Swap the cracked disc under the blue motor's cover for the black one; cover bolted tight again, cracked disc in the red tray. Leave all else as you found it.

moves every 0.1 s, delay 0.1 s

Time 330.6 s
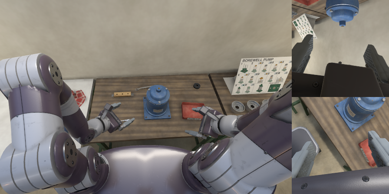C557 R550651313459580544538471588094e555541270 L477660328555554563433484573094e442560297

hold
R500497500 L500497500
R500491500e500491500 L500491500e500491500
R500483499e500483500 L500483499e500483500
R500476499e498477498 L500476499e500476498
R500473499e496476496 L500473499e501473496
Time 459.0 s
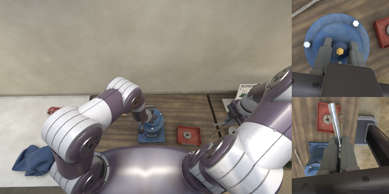C557 R597661314500600500523500403009e565552281 L511707345529585543582500443031e483590306

L503495499
L503495500
L503494502
L501494502
L500494503
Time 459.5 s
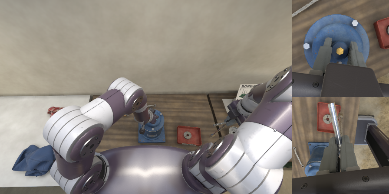C557 R598661314500600500523500403009e565552281 L513707345528586543583501444031e485590306

L499494503
L498495503
L497496500
L498497497
L498499497
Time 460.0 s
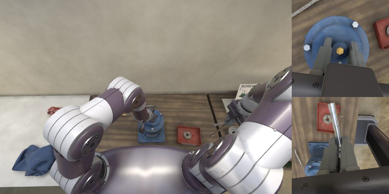C557 R597661315500600500523500403009e565552281 L512707346530585543583500444031e484591307

L498500498
hold
hold
hold
R488498508500501501500e501496507 L499503500500500500519
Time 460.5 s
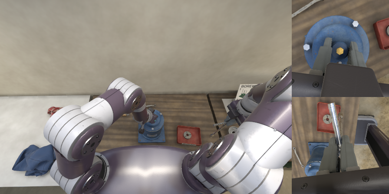C557 R597661315500600500523500403009e565552282 L512708346530585543583500444031e484591307

R476498517500502503500e498495512 L499499499e498502496
R465498527499503504500 L497489496
R458498533499504505500 L494477494501501500500
R454497535500504506500 L493471497503503499500
R453497535500504506500 L494471503505505498500
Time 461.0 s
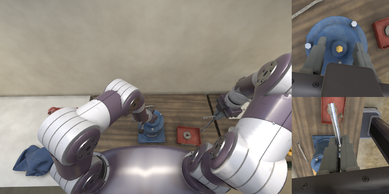C557 R582663327494600498518499402009e562553289 L511703345530584544582500443050e481586303

R453498534500504506500 L497478515507508496500
R453498535500504506500 L501487525510511494500
R454499535500504506500 L502493528511513492500
R454500536500504506500 L503494525511514492500
R454501534500504506500 L502493521510514491500
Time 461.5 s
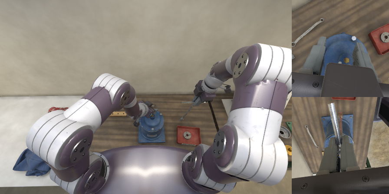C557 R559663345484599498511499401009e556556301 L511695356547573549571503429050e474587309

R456501531500503506500 L502493516509514490500
R463501524500503505500 L500493510509514490500
R472501518501502503500 L499493506508514489500
R484500509 L498493502507514489500
L496492499506514489500
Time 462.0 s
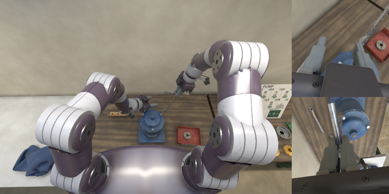C557 R542664358477597498506500400009e551560308 L513692362568557545553504415050e467593315

L494492495505514488500
L492492491504514487500
L490491488504514487500
L488491485503514487500
L486491482502513488500
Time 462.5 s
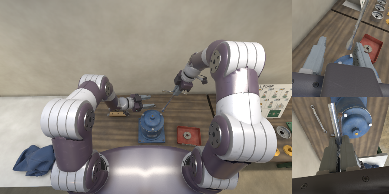C557 R541664359476597499506500400009e550561309 L509688359590534527528502404050e453603322

L485491481501513488500
L487492483501510490500
L490495487500507493500
L494497493500504496500
L498498496
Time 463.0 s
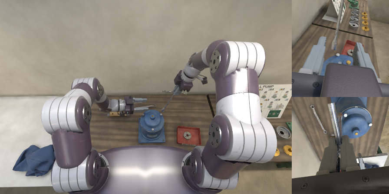C557 R541664359477597499506500400009e551561309 L503684352598519512512500401050e447608323

hold
L501499499
hold
hold
R499498499
